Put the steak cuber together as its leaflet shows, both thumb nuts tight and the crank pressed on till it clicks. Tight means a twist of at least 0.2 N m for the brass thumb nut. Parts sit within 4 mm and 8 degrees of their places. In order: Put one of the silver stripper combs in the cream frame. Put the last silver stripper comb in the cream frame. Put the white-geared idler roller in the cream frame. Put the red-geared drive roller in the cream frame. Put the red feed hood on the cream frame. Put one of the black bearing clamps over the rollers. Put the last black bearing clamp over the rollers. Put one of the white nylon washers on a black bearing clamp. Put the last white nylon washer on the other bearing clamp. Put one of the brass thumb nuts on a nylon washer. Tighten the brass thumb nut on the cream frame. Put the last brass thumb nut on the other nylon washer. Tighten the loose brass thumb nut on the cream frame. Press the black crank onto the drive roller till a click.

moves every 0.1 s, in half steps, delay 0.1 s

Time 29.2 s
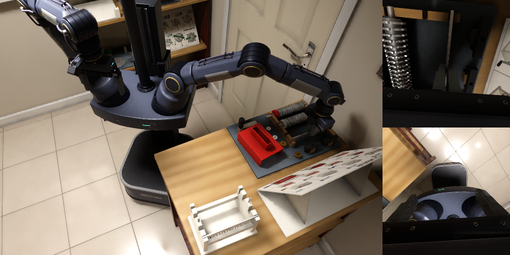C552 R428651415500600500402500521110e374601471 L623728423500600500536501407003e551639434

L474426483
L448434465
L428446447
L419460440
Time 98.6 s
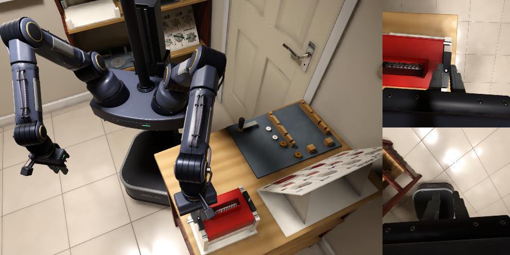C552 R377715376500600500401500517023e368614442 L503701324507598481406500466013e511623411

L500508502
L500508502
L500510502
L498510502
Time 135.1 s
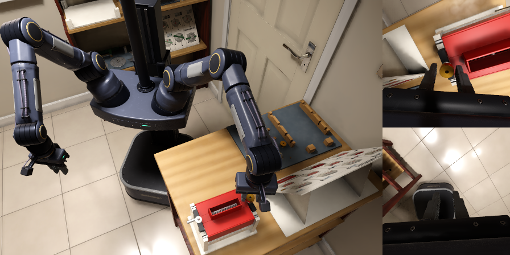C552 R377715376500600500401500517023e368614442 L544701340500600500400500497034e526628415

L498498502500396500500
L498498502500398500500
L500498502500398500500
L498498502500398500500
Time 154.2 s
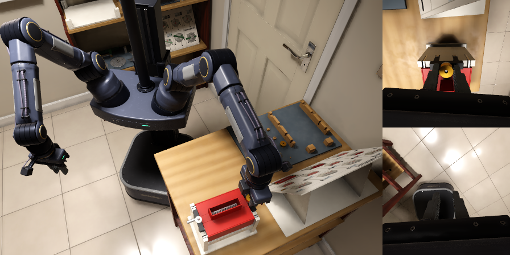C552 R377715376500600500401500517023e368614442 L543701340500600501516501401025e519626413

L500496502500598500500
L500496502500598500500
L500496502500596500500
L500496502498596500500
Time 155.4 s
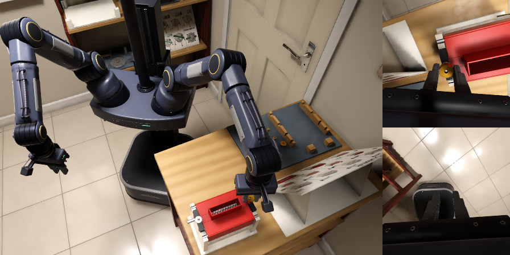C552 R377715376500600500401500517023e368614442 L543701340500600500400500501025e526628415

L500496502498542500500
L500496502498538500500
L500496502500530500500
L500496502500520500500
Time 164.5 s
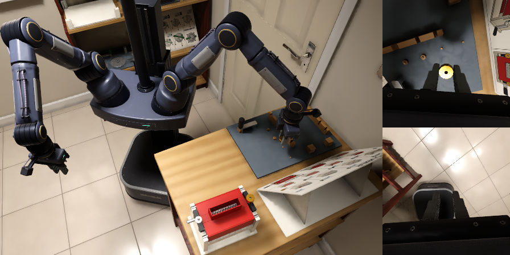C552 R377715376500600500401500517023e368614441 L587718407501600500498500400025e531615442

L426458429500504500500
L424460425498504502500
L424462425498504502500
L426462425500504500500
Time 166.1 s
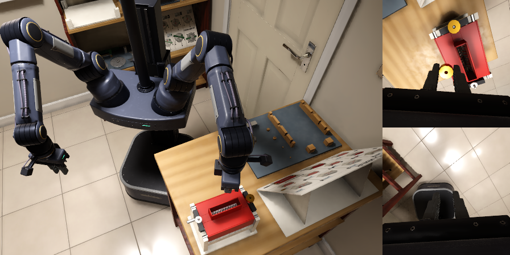C552 R377715376500600500401500517023e368614442 L524686342501600501486501401025e515618420

L426490429500504500500
L440522444500504498500
L460554460
L480564480
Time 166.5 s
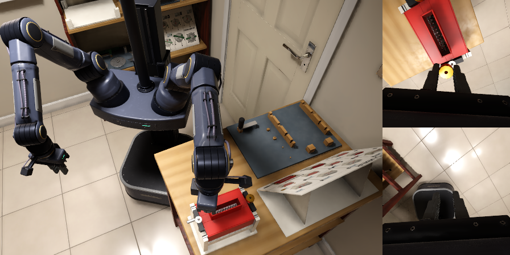C552 R377715376500600500401500517023e368614442 L508684327500600501483501401025e507627406

L494552497
L500530504
L500510504
hold
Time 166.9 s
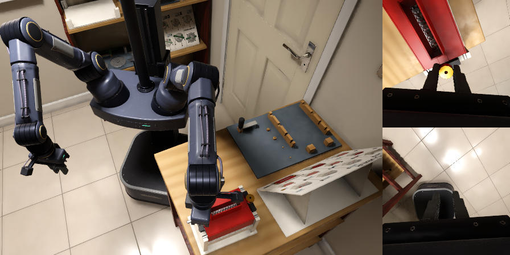C552 R377715376500600500401500517023e368614442 L506696324501600501483501402025e506630403

hold
hold
L494498503
L490500503
L488500503
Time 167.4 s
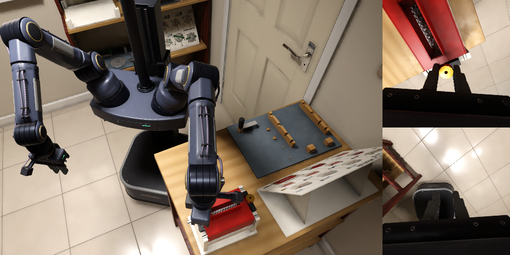C552 R377715376500600500401500517023e368614442 L505696324501600500483500402025e506630403

L490502505
L492502505
L494504503
L496506502
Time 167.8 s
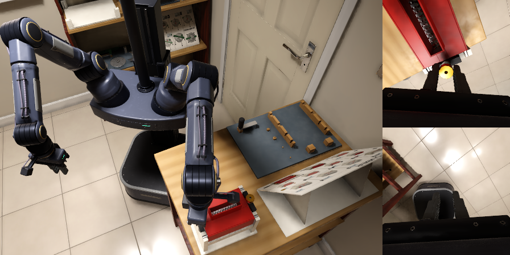C552 R377715376500600500401500517023e368614442 L503697325501600500483500402025e506630403

L496508502500500502500
L498508502
L498508502
L498510502
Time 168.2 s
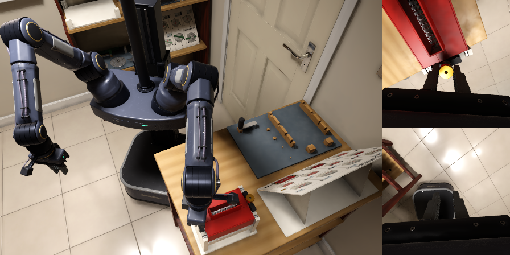C552 R377715376500600500401500517023e368614442 L503698325500600500483500402025e506630403

L498508502
hold
L498500502498500500500
hold
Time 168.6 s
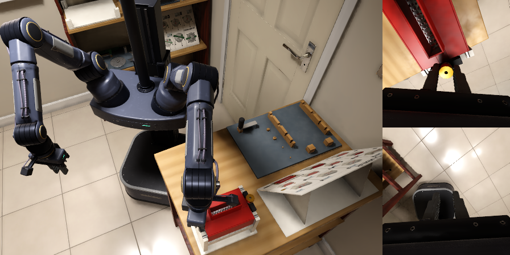C552 R377715376500600500401500517023e368614442 L503700325500600501483501402025e506630402

hold
L498500502500542500500
L498500502500584500500
L498500502498598500500
L500500504500602500500e520510498
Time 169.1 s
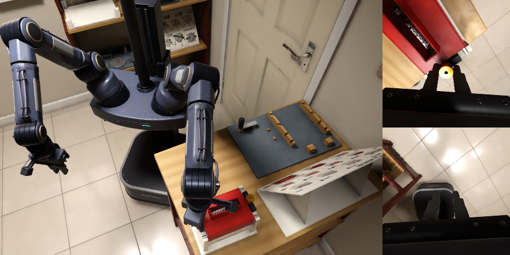C552 R377715376500600500401500517023e368614442 L503700325500600500455500411025e507631402

L500500504500602500500
L500500504500602500500
L500500504500602500500
L501500506500600500500
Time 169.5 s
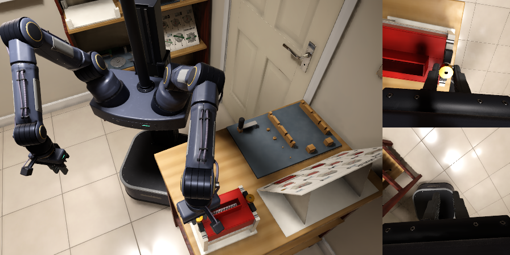C552 R377715376500600500401500517023e368614442 L503700324500600500406500466025e510632402

L503500506500602500500
L503500506500600500500
L503500506500602500500
L505500506500602500500
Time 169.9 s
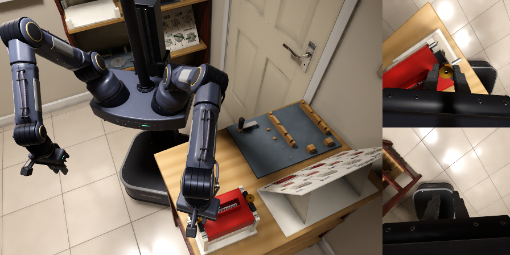C552 R377715376500600500401500517023e368614442 L502700324500600500408500538025e513633402

L505500506500602498500e515516492
L504500504500602498500
L506500503500604498500
L506500503500600498500
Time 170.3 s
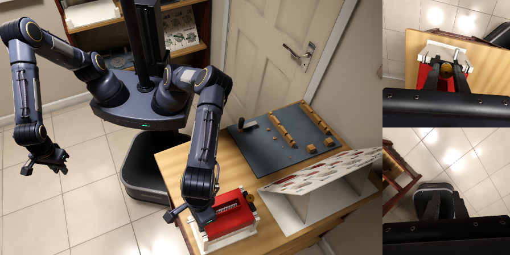C552 R377715376500600500401500517023e368614442 L502700325499600500459500591025e516635402

L506500503500602498500
L506500501500600498500
L506500501498604498500
L506500501498600498500
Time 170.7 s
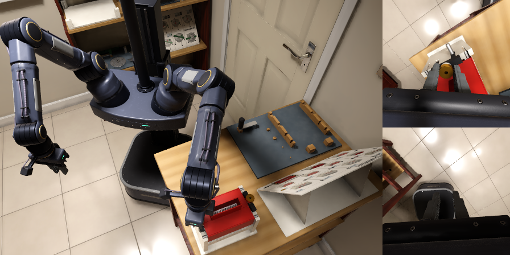C552 R377715376500600500401500517023e368614442 L502700325499600501532500595025e518637402

L506500501498600498500e514516495
L506500499498594498510
L506500499498560498509
L506500499498522500500
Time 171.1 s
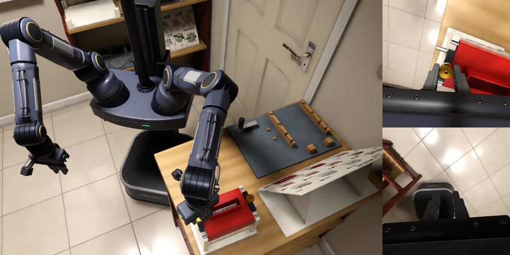C552 R377715376500600500401500517023e368614442 L502700325500600501587500550025e520640401

hold
L500498500500494500500
L498496502500458498500
L498496502500418498500
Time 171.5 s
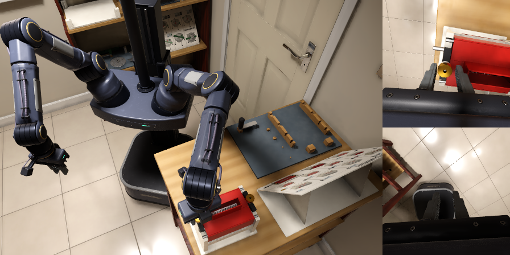C552 R377715376500600500401500517023e368614442 L503701325500600500591500542034e521640401

L498496502500400500500
L498498502500398500500
L500498504500396500500
L500498504500398500500
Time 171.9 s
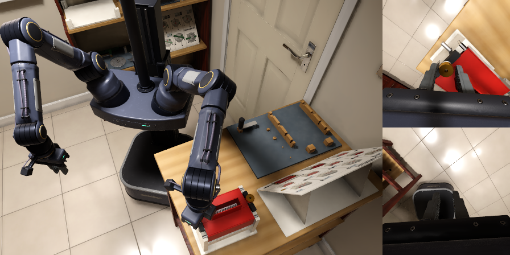C552 R377715376500600500401500517023e368614442 L503701325500600501545500590034e518638401

L500498502500394500500
L498498502500398500500e492496499
L498498502500396498500
L498498502500396500500
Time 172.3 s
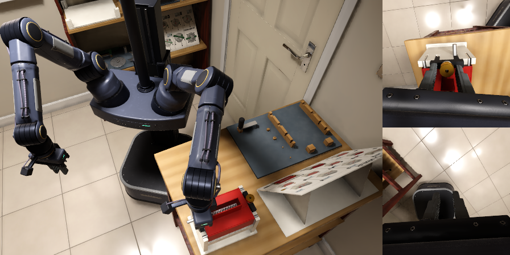C552 R377715376500600500401500517023e368614442 L503701325500600500471500596034e516636402

L498498502500396500500
L500496502500394500500
L500498504500394500500
L500498504500396500500
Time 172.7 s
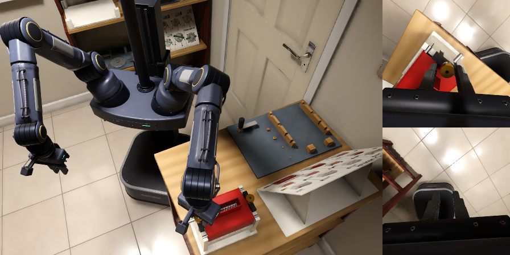C552 R377715376500600500401500517023e368614442 L503701325500600500412500548034e513634402

L498498502500398500500e492498497
L498498502500398500500
L500500502500396500500
L498498502500398500500
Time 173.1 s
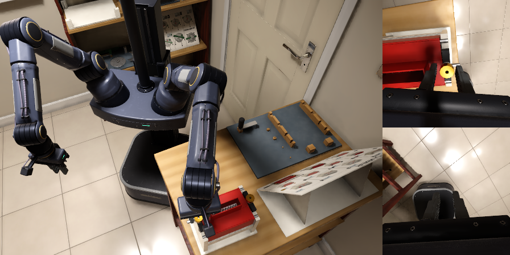C552 R377715376500600500401500517023e368614442 L503701325500600500404500473034e511632402

L498498502500398500500
L498496502500396500500
L500498504500396500500
L498498502500396500500
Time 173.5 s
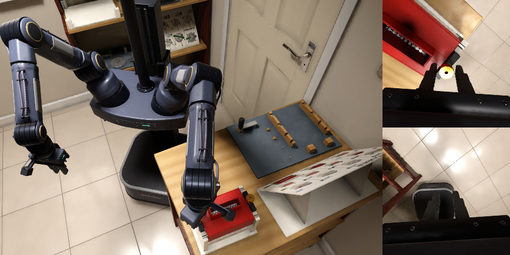C552 R377715376500600500401500517023e368614442 L503701325500600501448500414034e508631402

L500498502500398500500
L498498502500396500500e490500499
L500498502500396500500
L498498502500398500500
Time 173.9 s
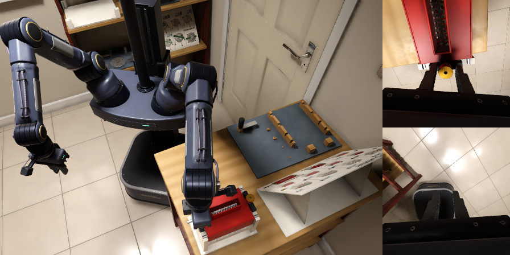C552 R377715376500600500401500517023e368614442 L503701325500600501523501403034e505630402

L498498502500396498500
L500498504500404498500
L500498502498438500500
L500498502
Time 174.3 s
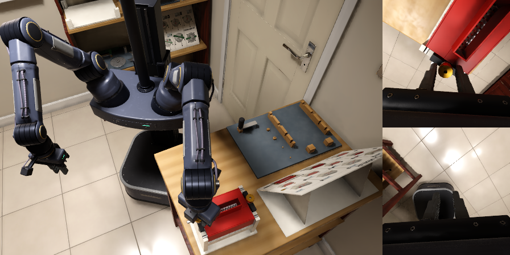C552 R377715376500600500401500517023e368614442 L503701325500600501583500444034e501629402

hold
L498498502500502500466
hold
hold
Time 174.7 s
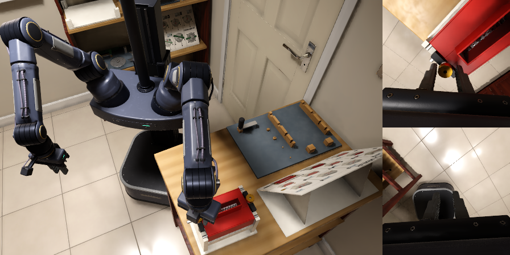C552 R377715376500600500401500517023e368614442 L503701325500600500588500452034e501628402

hold
hold
hold
L502498502
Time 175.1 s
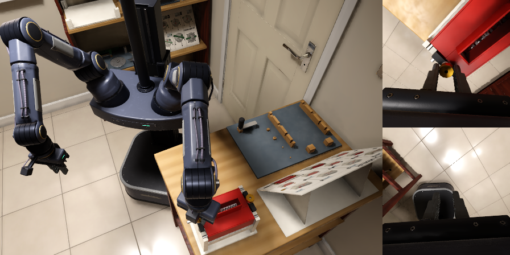C552 R377715376500600500401500517023e368614442 L503701325499600500588501452025e501628402

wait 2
L502498502500542498500
L502498502500584498500
L502498502500602500500
L502498502500602500500
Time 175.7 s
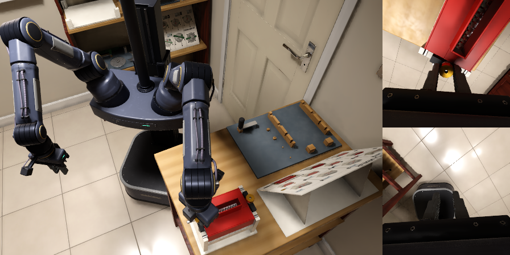C552 R377715376500600500401500517023e368614442 L503701325500600500563500422025e502629402

L502498502500604500500
L502498502500604500500e522510500
L502498502498604500500
L502498502500606500500
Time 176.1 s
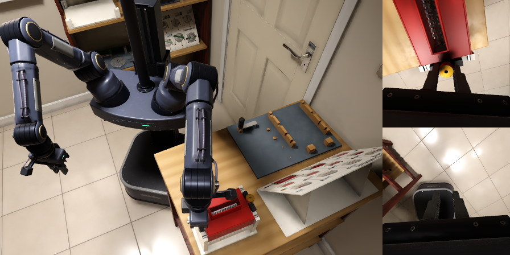C552 R377715376500600500401500517023e368614442 L502701325500600500492500400025e506630402

L502498502500604500500
L502498502500602500500
L502498502500604500500
L502498502498604500500
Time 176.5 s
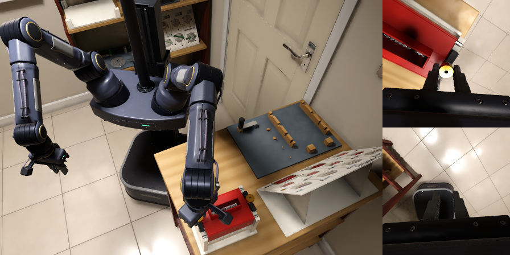C552 R377715376500600500401500517023e368614442 L503701325500600501425500434025e509631402

L502498502498604500500
L502498502500604500500
L502498502500606500500
L502498502498602500500e518514498
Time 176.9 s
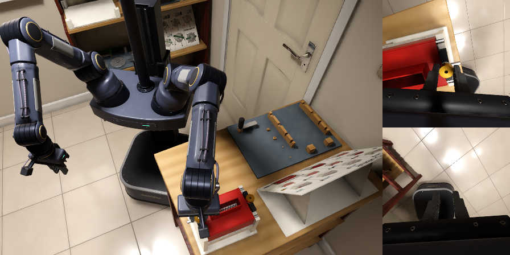C552 R377715376500600500401500517023e368614442 L503701325500600501400500506025e511633402

L502498502498602500500
L502498502498604500500
L502498502500604500500
L502498502500604498500
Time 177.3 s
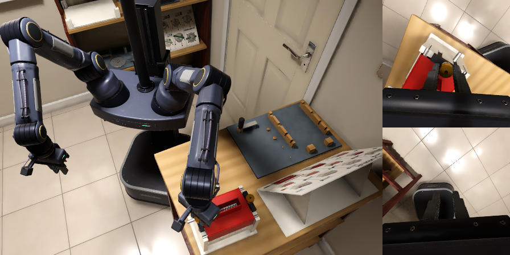C552 R377715376500600500401500517023e368614442 L502701325500600500431500573025e515635402

L502498502500604500500
L502498502498606500500
L504498502498604500500
L504498502500604498500
